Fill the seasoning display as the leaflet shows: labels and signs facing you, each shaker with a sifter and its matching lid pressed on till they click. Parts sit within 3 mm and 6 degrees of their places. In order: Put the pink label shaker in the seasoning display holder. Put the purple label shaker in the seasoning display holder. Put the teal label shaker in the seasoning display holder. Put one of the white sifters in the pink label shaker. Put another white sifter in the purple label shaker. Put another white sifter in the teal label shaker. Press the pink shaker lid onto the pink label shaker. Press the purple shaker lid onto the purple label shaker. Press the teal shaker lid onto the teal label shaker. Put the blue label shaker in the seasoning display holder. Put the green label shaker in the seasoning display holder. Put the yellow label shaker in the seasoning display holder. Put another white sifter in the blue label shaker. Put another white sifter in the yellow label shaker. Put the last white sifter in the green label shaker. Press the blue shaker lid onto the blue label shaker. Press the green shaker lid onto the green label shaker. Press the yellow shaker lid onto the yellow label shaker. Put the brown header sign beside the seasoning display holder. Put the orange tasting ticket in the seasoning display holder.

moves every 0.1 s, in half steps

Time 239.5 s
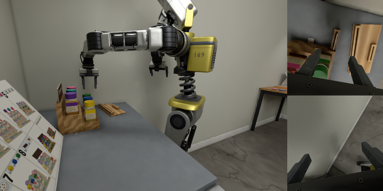C515 R535531509525576560593500462110e538426506 L414553464500600500590500544061e450488402

L502462500e498484500
hold
hold
hold
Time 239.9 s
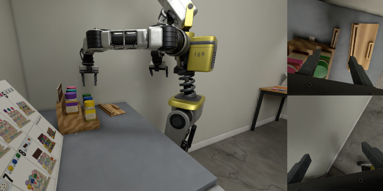C515 R535531509525576560593500462110e538425506 L414548464500600500590500544061e450486402

L500500500
hold
hold
hold
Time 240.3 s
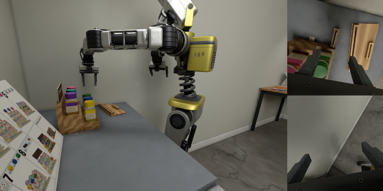C515 R535531509525576560593500462110e538425506 L414548464500600500590500544061e450486402

hold
hold
